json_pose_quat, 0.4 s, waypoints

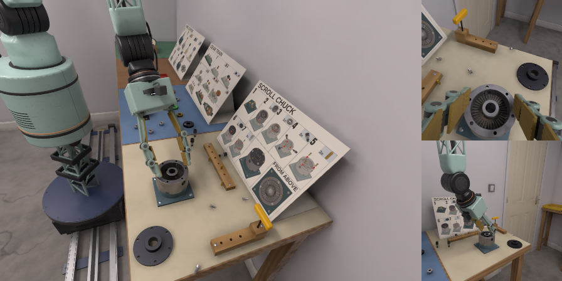R -243 -730 977, -39 -48 -79, -76 65 -1, 81. Base. Camera -640 -920 1419, 77 15 -62, 27 -96 9
{"arm": {"position": [-0.243, -0.730, 0.977], "rotation": [0.295, 0.396, -0.858, 0.142], "gripper": 0.081}, "base": [0.000, 0.000, 0.000]}

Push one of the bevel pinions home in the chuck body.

{"arm": {"position": [-0.213, -0.725, 0.992], "rotation": [0.317, 0.385, -0.854, 0.148], "gripper": 0.076}}
